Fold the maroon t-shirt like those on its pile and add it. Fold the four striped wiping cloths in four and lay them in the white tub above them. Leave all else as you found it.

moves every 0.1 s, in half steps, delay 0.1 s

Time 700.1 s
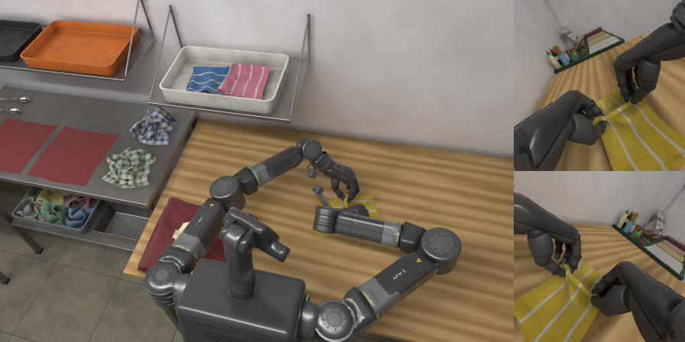C552 R548813438504596528594487530000t516538624i521552626m504551626r487551621l472550609e590763380 L544813460508596473402512515000t517456621i521441625m504441625r488441621l473444609e450775442

R498500498r500506500l500509500e496482504
R498502498t499496500i500507499m500508500r500507500l500509500e496488502 Lr500501500
R498502498t499495500i500504499r500505501l500506500
R498504498500500502500i500503499m500504500r500505500l500505500 Lr500501500
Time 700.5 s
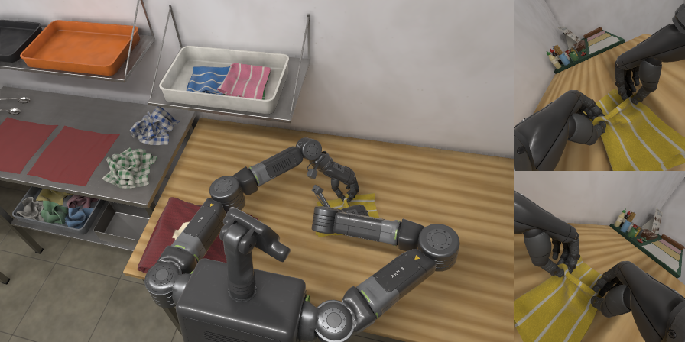C552 R548814438505596528595487528009t515535624i521560626m504559625r487559621l472560609e589760381 L544814460508596473402512515000t517456621i520441625m504441625r488442621l473444609e450775442

R498506500500500504500t500495500i500504500m500504500r500505500l500505500
R498508500498500506500t500495500i500504500m500505500r500505500l500505500 Lr500501500
R498510500t500495500i500505500m500505500r500505500l500505500
R498512498500500504500t500496500i500504500m500504500r500504500l500505500 Lr500501500
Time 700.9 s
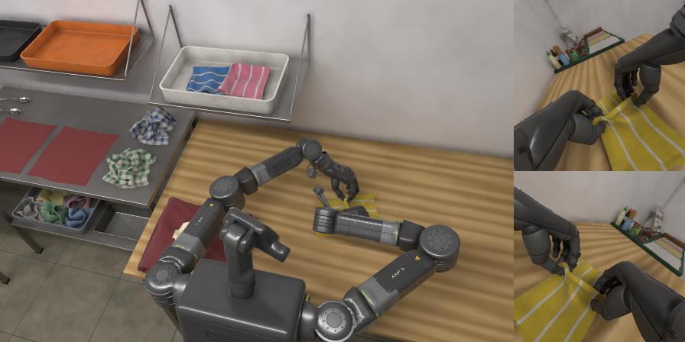C552 R548816438502596527595490528020t515529624i521564625m504564625r487565622l472567609e590761380 L544814460508596473402512515000t517456621i520441625m504441625r488443621l473444609e450775442

R498514498500500502500t500493500i500507500m500507500r500507500l500507500
R498512498500500502500
R498512500 Lr500501500
R498510500
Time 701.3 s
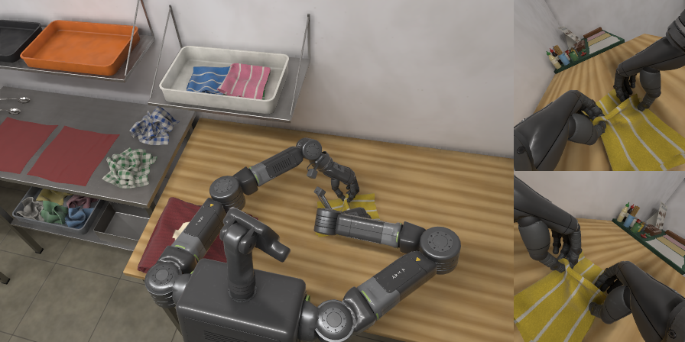C552 R548819438501596527595491528034t515523624i521571625m504571625r487572622l472574609e590763380 L544814460508596473402512515000t517456621i520441625m504441625r488443621l473444609e450775442

R498506498t500501500i500499500m500499500r500499500
R498502498t500504500i500498500r500494500l500494500 Lr500501500
R498500498500500498500t501508499i500496499m500498499
Rt500501500i500499500m500499500r500496500l500496500
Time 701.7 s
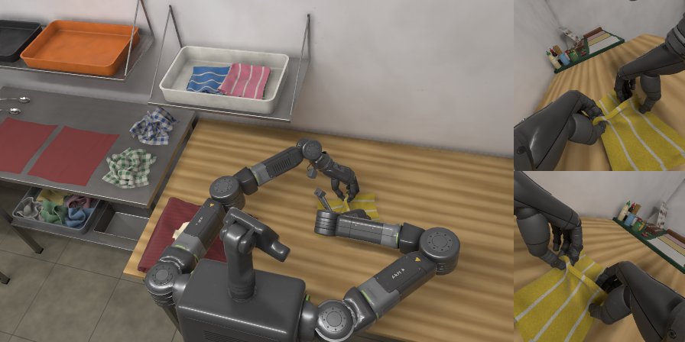C552 R548820438501596527596491528032t515524624i521570625m504571625r487569622l472571609e590764380 L544814460508596473402512515000t517456621i520441625m504441625r488444621l473444609e450775442

R498496500500500496500t500506499i500496500m500497500r500497500l500497500 Lr500501500
R498496500502500496500t500500501i500499501r500499500l500499500
Rt500499500i499500500m501500500r500498500l500498500
R496498498502500496500t500504499i500497499m500498499r500497500l500497500 Lr500501500
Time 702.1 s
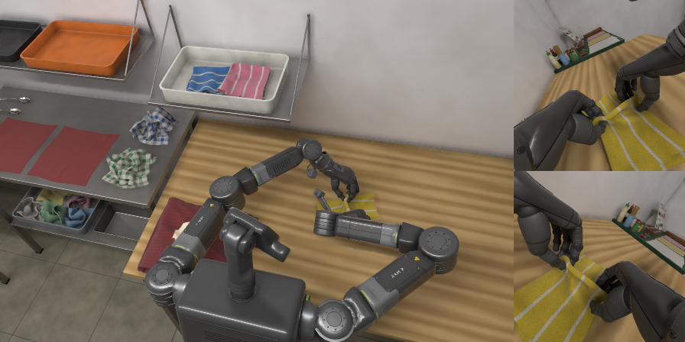C552 R548820438503596528595489528025t515528624i521568626m504568625r487566622l472568609e590764381 L544814460508596473402512515000t517456621i521441625m504441625r488445621l473444609e450775442

Rt500502500i500496500m500497500
R496498498500500496500t500503500i501496500m500496500r500497500l500497500
Rt500501501i500496501m500496501 Lr500501499
Rt500502500m500496500
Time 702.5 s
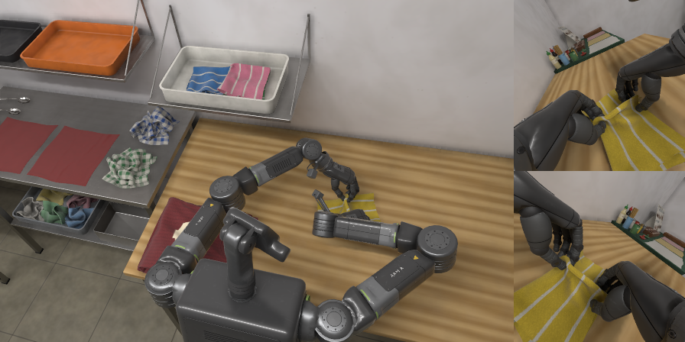C552 R548820438505596528595487528019t515530624i521564625m504565625r487562622l472564609e589764382 L544814460508596473402512515000t517456621i520441625m504441625r488446621l473444609e450775442

Rt500503499i500497499m500499499r500497500l501497500
Rt501512497i500493498m500497499r500495500l501495500
Rt502519494i500489496m500495498
Rt502518494 Lr500499500
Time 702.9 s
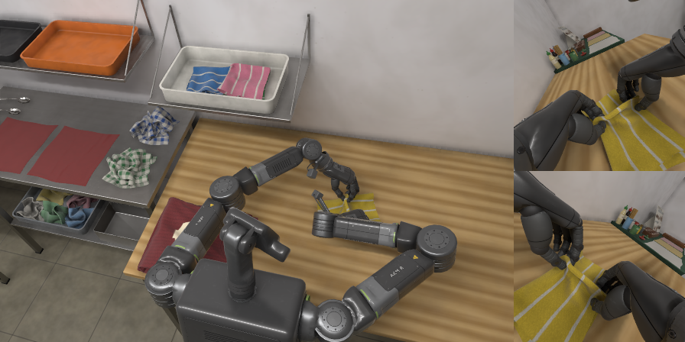C552 R548820438505596528595487528008t516537622i521558624m504562624r487559622l473560610e589764382 L544814460508596473402512515000t517456621i521441625m504441625r488447620l473444609e450775442

Ri499493498m500496499r500498500
Rl500499500
Rt501512495i499492497m500497499
Ri500491497m500496499r500498500l500498500
Rt501512495
hold
Rt501513495i499490497l500499500
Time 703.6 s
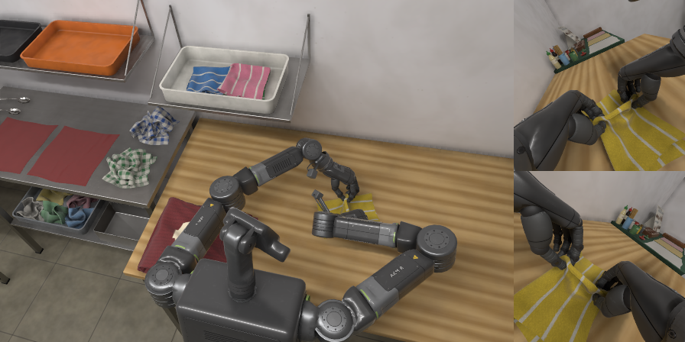C552 R548820438505596528595487528001t516542622i521557625m504558624r487554622l473556609e589764382 L544814460508596473402512515000t517456621i521441625m504441625r488446620l473444609e450775442

Rr500499500
Rm500496499l500499500
R498496500t502514495i499489496r500499500l500499500
R498490500500496502500
R498486500t502515494m501496499r500499500l500499500
R498482498i500488496l500499500
R498484498r500499500
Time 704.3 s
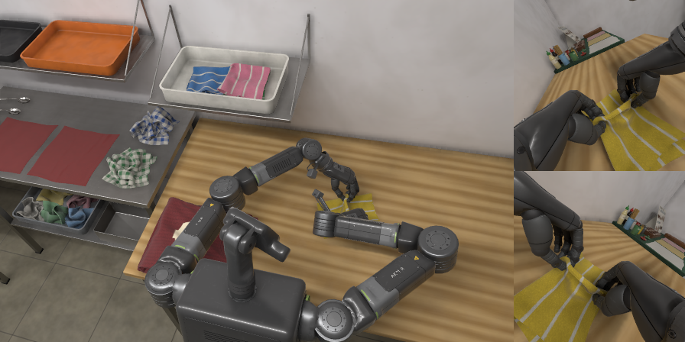C552 R548819438503596528595488530000t516542622i520557625m504557625r487553622l473555609e590763381 L544814460508596473402512515000t517456621i521441625m504441625r488446620l473444609e450775442

R498484500m500495498l500499500
Rr500499500
Rt501516493l500499500
hold
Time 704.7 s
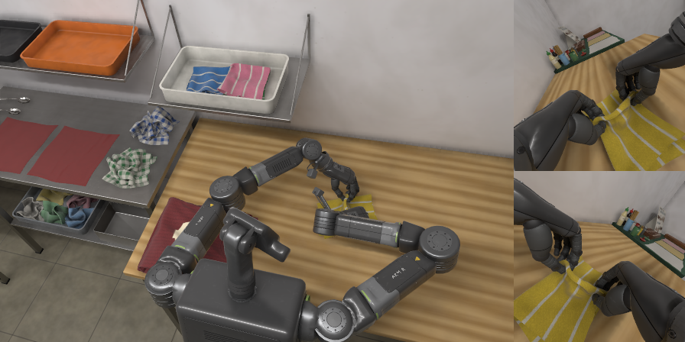C552 R548817438503596528595488530000t516542623i522557626m504557625r487552622l472553609e590762381 L544814460508596473402512515000t517456621i520441625m504441625r488446620l473444609e450775442

R496496498i499488495
hold
R498496498 L498496498500498500500
R504490494500494500500 L498490494500494500500
R512480490500488500500 L500480488500490500500
R518468484500482500500e523482446 L500470482500484500500
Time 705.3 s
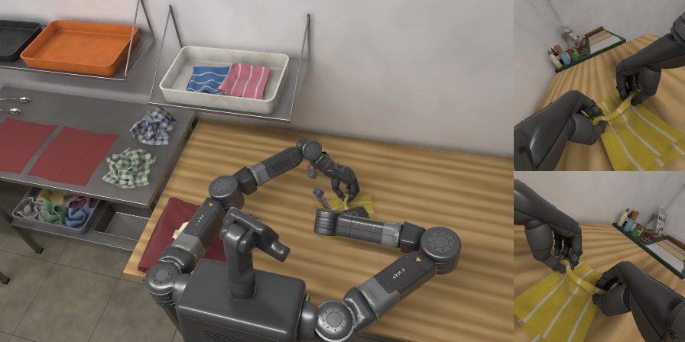C552 R549815437502596528594488533000t516542623i522557625m504557625r487552622l472553609e591762378 L544812460508596473401512512000t517456621i521441625m505441625r488446620l473444609e448775443

R522460482502478500500 L502462478500480500500
R520456482500476500500 L498458478500476500500
R516458484500474500500 L496458476500476500500
R508456488500474498500 L494458478500476500500
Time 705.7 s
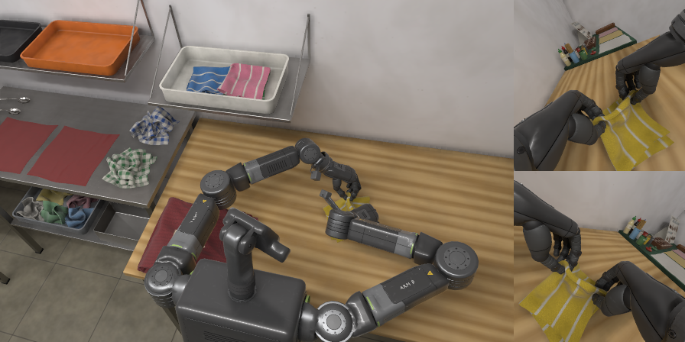C552 R553808434498596528587488548000t516542623i522556625m504557625r487552622l472553609e597759364 L545805456512596474401512497000t516456621i521441625m505441625r488446620l473444609e441770446

R502456490502474498500 L490458480500476498500
R500456492500476500500 L488458482500476498500
R500456494500474500500 L484458482500474500500e468446504
R498456494500474500500 L482456482500474500500
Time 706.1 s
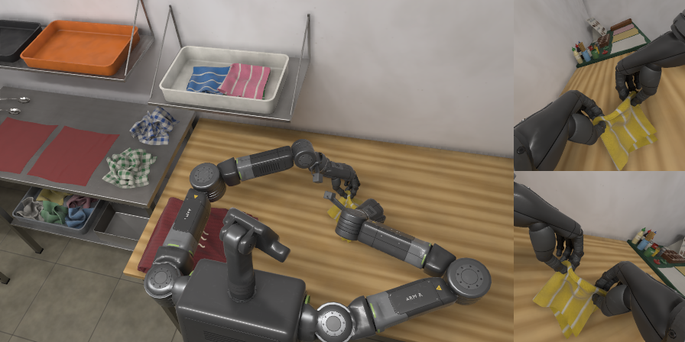C552 R554800433493596527578488562000t516542623i522556625m504556625r487552622l472553609e599759355 L544797452517596477403512480000t516456621i521441625m505441625r488446620l473444609e435761448

R498456494500474500500 L480454484500474500500
R498458494500476500500 L478456484500476500500
R500458496500476500500 L476458486500474500500
R498458498502476500500 L474460484498474500500
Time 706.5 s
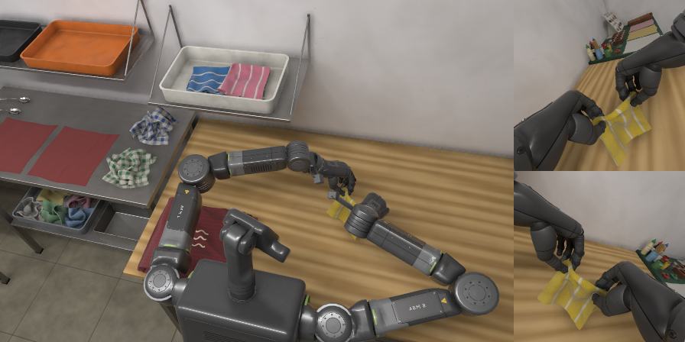C552 R554792432489596526566488574000t516542623i522556625m504556625r487552622l472553609e600759347 L540789449520596481408512464000t516456621i521441625m505441625r488446620l473444609e429750447

R494458498502474500500 L470460486498476500500
R486460500500476500500 L462460485500476500500e468446488
R474460504500476500500 L454460489500476500500e460444483
R458462507500476500500e496480514 L444460489500476500500
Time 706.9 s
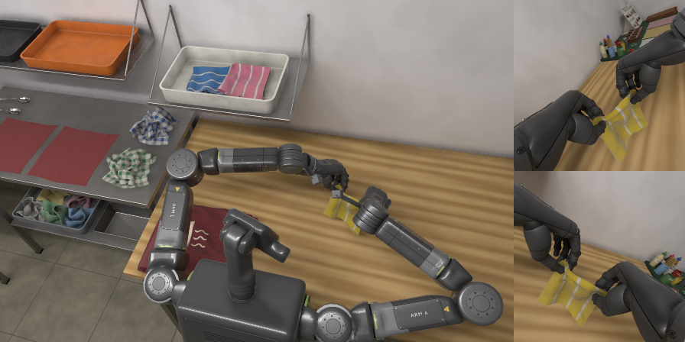C552 R551784432484596524552487584000t516542623i522556625m504556625r487552622l472553609e600758344 L534781447524596484415512448000t516456621i521441625m505441625r488446620l473444609e422739444

R448464509500476500500e492474526 L436462493500478502500
R442462511500476500500 L432460495500478502500
R438464513500476500500 L428464497500476500500
R436466515500478500500 L428466497500476500500
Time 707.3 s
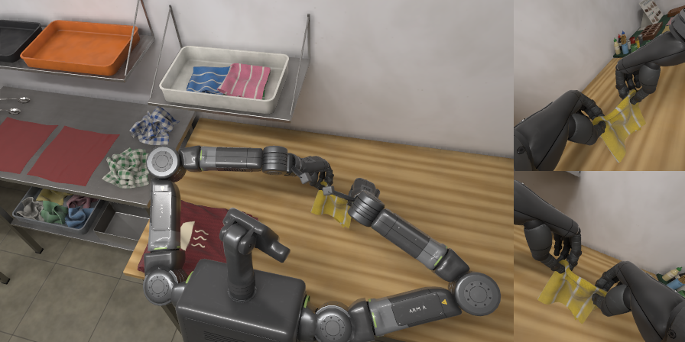C552 R541777434481596521538488592000t516542622i522556625m504556624r487552622l472553609e599753350 L521775446526596488424512436000t516456621i521441625m505441625r488446620l473444609e410731441

R436468515500478500500 L430468499500478500500
R440470513500482500500 L432470501500482502500
R442472513500484500500e481470540 L434472503500486502500e444484481
R440472515502486500500e479468542 L434474503500488500500e444488479
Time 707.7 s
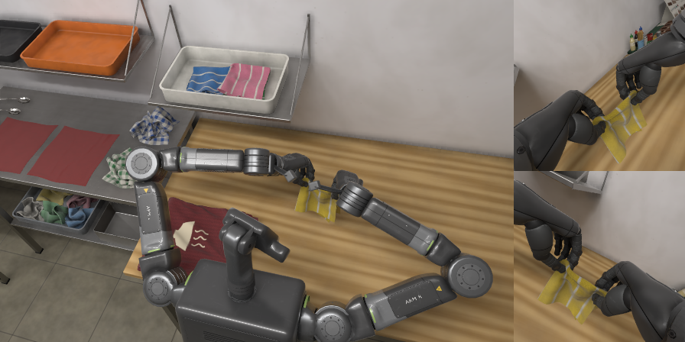C552 R529772437478596518525488596000t516542622i522556625m504556624r487552622l472553609e595747359 L508769446527596491434512426000t516456621i521441625m505441625r488446620l473444609e399727437

R440474515502488500500e477472544 L434474505500488500500
R438476515500488500500e475472546 L434476505500488500500
R438476517500488500500 L434476505500488500500
R436478517500488500500 L434480507500488500500
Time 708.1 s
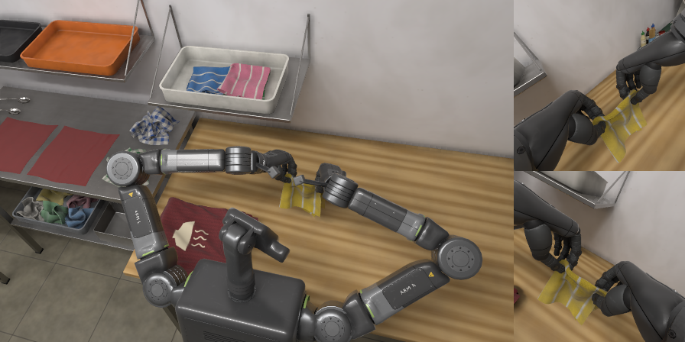C552 R517767440477596516517488598000t516542622i522556625m504556624r487552622l472553609e590741368 L495764448528596494440512421000t516456621i521441625m505441625r488446620l473444609e387726433

R438482517500488502500 L434482509500488502500
R448484515500490502500 L446484507500490502500
R460488509500492500500 L460488505500492500500
R480492504 L480492502
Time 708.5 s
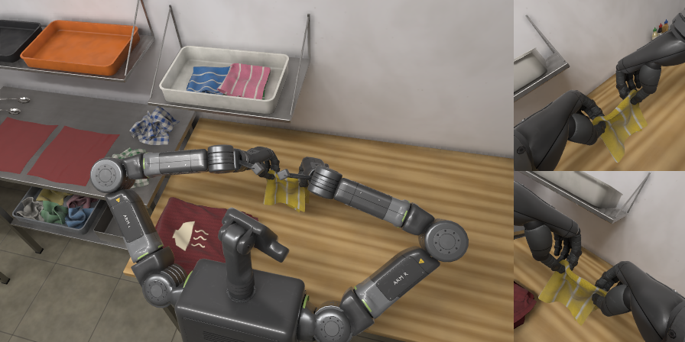C552 R506764444476596514510488599000t516542622i522556625m504556624r487552622l472553609e585738376 L484762450528596496446512417000t516456621i521441625m505441625r488446620l473444609e378727430

hold
R500498498
hold
hold
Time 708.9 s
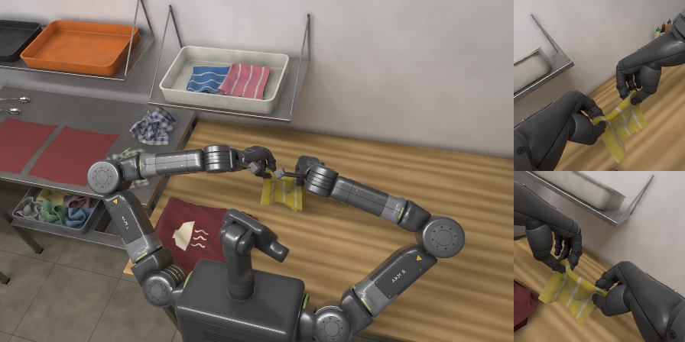C552 R506764444476596514510488599000t516542622i522556625m504556624r487552622l472553609e584738377 L484761450528596496446512416000t516456621i521441625m505441625r488446620l473444609e377728429

hold
hold
L500500498
hold
hold
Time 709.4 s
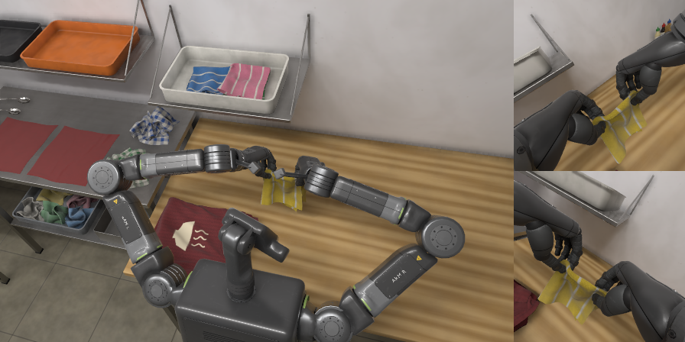C552 R505764444476596514510488599000t516542622i522556625m504556624r487552622l472553609e584738377 L484762450528596496446512416000t516456621i521441625m505441625r488446620l473444609e377728429

hold
hold
hold
L500496498
R500490496 L500490496
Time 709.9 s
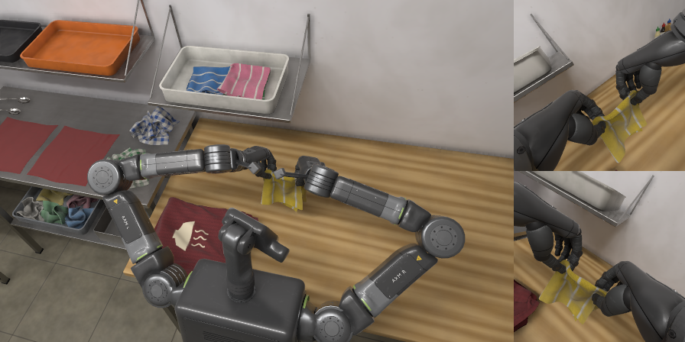C552 R505764444476596514510488599000t516542622i522556625m504556624r487552622l472553609e584738377 L484762450528596496446512416000t516456621i521441625m505441625r488446620l473444609e378728429

R498480496502500500500e500498504 L498480496e502502508
R498466494e498494506 L498468494502500500500e504498512
R498456494e496484506 L498456496e504490510
R498452496e494478502 L498452496e506482506
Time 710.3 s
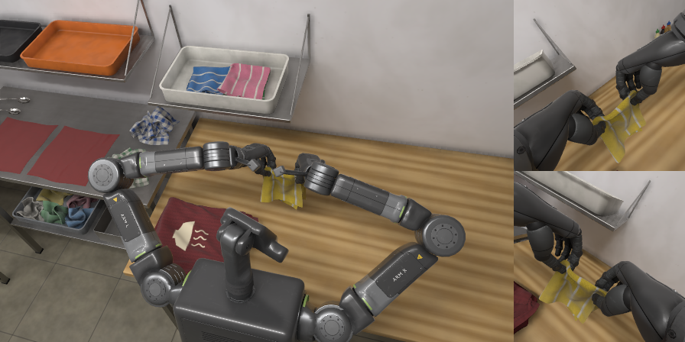C552 R505758443476596515510487599000t516542622i522556625m504556624r487552622l472553609e584736377 L484756449528596497446513417000t516456621i521441625m505441625r488446620l473444609e378727431

R498444498e492474502 L498444496e506478504
R500442498e492470502 L498444498e506474502
R500446498e492466498 L500446498e506470498
R500456498e494468496 L500456498e504470498
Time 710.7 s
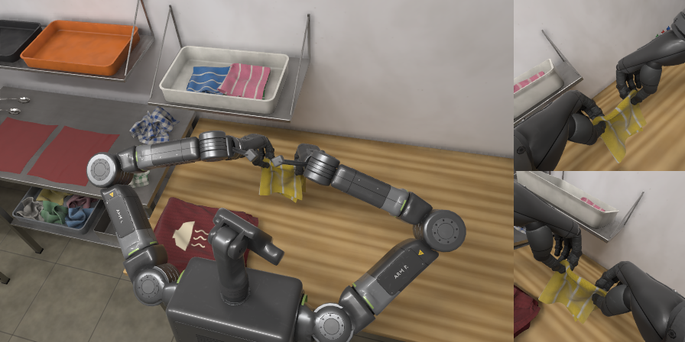C552 R505747443476596515510487599000t516542622i522556625m504556624r487552622l472553609e582730377 L483745449528596497446513417000t516456621i521441625m505441625r488446620l473444609e379721431

R500458500e494468496 L500456498e504468496
R500454500502500500500e494466496 L500454500e502468496
R498452498e494464496 L500452498e504466496
R498450498e492462496 L500452498e504466496
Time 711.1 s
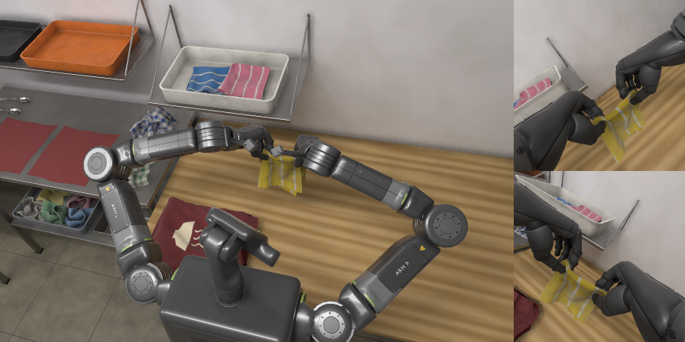C552 R505739443476596515510487599000t516542622i522556625m504556624r487552622l472553609e581723376 L483736449528596496446513417000t516456621i521441625m505441625r488446620l473444609e380715430

R500454498e494464496 L498454498e502466496
R500454498e494464496 L498454500e502466496
R500452498e494462498 L500452500e504464496
R500448500e492460498 L500448500e506464498
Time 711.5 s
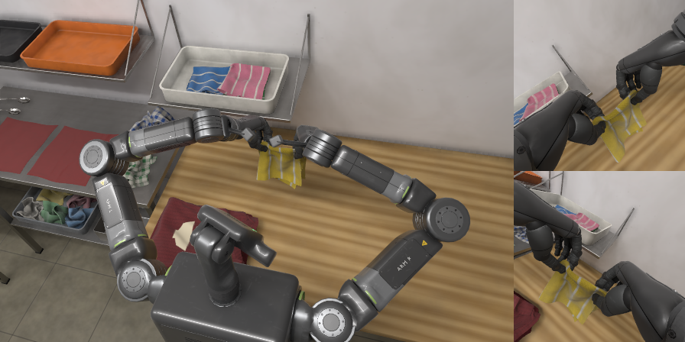C552 R505730443476596515510487599000t516542622i522556625m504556624r487552622l472553609e580715375 L483727449528596496446513417000t516456621i521441625m505441625r488446620l473444609e380708429

R500448500e492460500 L500448498e506464498
R500450500e492460500 L500450498e504464498
R498452498e494462500 L500452498e506464498
R500454498500500500500e494464500 L500454500e504466498
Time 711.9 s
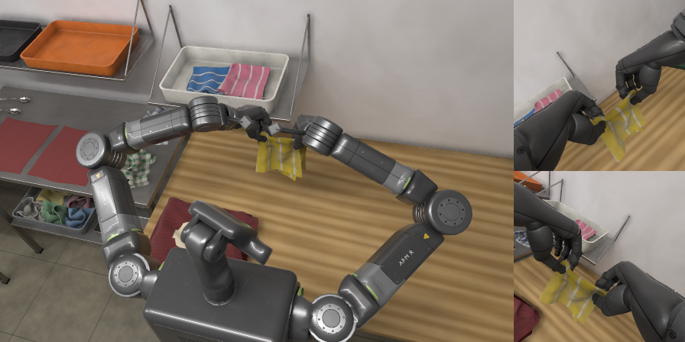C552 R505720443476596515510487599000t516542622i522556625m504556624r487552622l472553609e578708375 L484717449528596496446513417000t516456621i521441625m505441625r488446620l473444609e382700429

R500458498e494470502 L500458500e504470500
R500456500e494468504 L500456500e506472502
R498454500e494466504 L500452498e506470502
R498454500e494468504 L498454498e506472502
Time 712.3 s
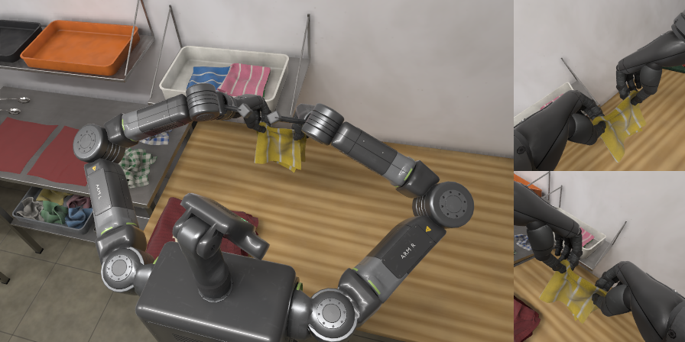C552 R505711444476596515510487599000t516542622i522556625m504556624r487552622l472553609e577701375 L484709450528596496446513417000t516456621i521441625m505441625r488446620l473444609e383694429

R500458498498500500500e494474506 L498458498e506474504
R500460498e496474506 L500460498e508476504
R500464498e496478506 L500464498498500500500e508480506
R498472498e498484506 L500472498e508486506
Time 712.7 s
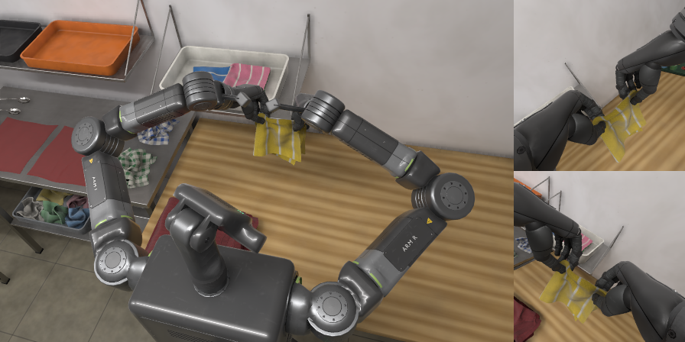C552 R506704444476596514510488599000t516542622i522556625m504556624r487552622l472553609e576696376 L484701450528596496446512417000t516456621i521441625m505441625r488446620l473444609e384690430

R498480498e496496508 L498480498e508498508
Re496506508 L498490498e508508506
hold
hold
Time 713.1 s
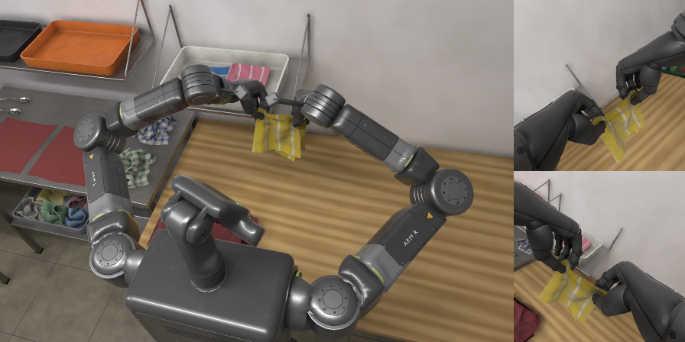C552 R505702444476596514510488599000t516542622i522556625m504556624r487552622l472553609e576696378 L484700450528596495446512416000t516456621i521441625m505441625r488446620l473444609e385690431

hold
hold
R500496498
hold
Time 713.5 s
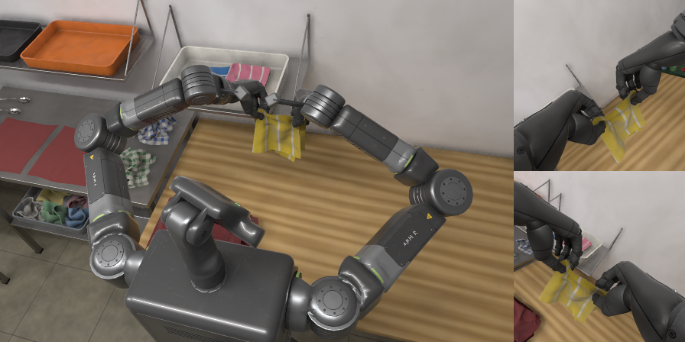C552 R505702444476596514510488599000t516542622i522556625m504556624r487552622l472553609e576696378 L484699450528596496446512416000t516456621i521441625m505441625r488446620l473444609e385690431

hold
hold
B503504502
B511514507
